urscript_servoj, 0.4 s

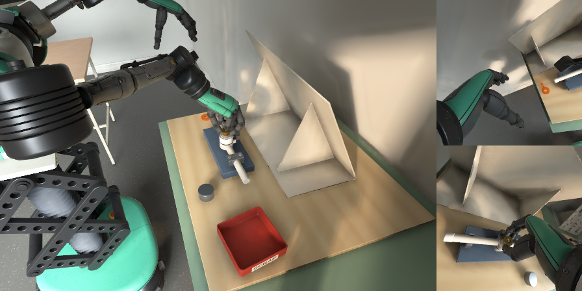R joints -39 119 43 118 65 -71 91, 519 -296 94, -1 0 -100, 85 -53 -1, 18, tips 15 33 123, 24 64 125, 6 67 125, -10 43 56, -22 42 51. L joints 115 18 -78 98 71 -97 77, 496 -40 261, 0 0 -100, -100 0 0, 96, tips 15 12 123, 21 -106 124, 4 -106 125, -13 -107 122, -28 -104 102. Torso joints 218. Camera 268 -786 533, 31 67 -67, 89 -46 -5
servoj([-0.6854, 2.0777, 0.7589, 2.0644, 1.1292, -1.2467, 1.5948]) # right
rq_move(208) # right
set_thumb([0.015, 0.033, 0.123]) # right
set_index([0.024, 0.064, 0.125]) # right
set_middle([0.006, 0.067, 0.125]) # right
set_ring([-0.010, 0.043, 0.056]) # right
set_little([-0.022, 0.042, 0.051]) # right
servoj([2.0090, 0.3197, -1.3692, 1.7134, 1.2401, -1.6972, 1.3386]) # left
rq_move(0) # left
set_thumb([0.015, 0.012, 0.123]) # left
set_index([0.021, -0.106, 0.124]) # left
set_middle([0.004, -0.106, 0.125]) # left
set_ring([-0.013, -0.107, 0.122]) # left
set_little([-0.028, -0.104, 0.102]) # left
set_torso([0.218])

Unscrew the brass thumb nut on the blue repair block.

servoj([-0.6189, 1.8402, 0.7115, 2.0301, 1.3555, -0.8564, 0.6049]) # right
rq_move(249) # right
set_thumb([0.013, 0.044, 0.119]) # right
set_index([0.023, 0.056, 0.123]) # right
set_middle([0.006, 0.057, 0.122]) # right
set_little([-0.021, 0.041, 0.051]) # right
servoj([2.0096, 0.3204, -1.3685, 1.7146, 1.2404, -1.6979, 1.3389]) # left
